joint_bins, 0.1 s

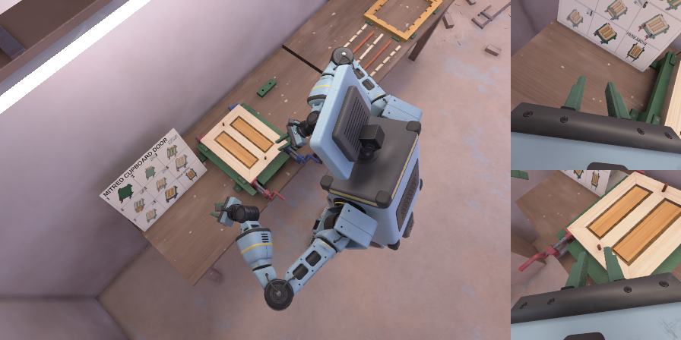R joints 121 34 -95 136 -135 63 72, 432 3 1023, 55 53 -65, 69 -72 0, 28. L joints 130 79 -109 125 -134 60 68, 538 394 1004, 74 10 -67, 13 -99 0, 34. Torso joints 422. Base. Camera 180 601 2360, 20 -31 -93, -88 -48 -3

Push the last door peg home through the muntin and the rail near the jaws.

131 132 130 132 132 129 128 64 128 128 128 128 128 128 128 79 128 128 128 128
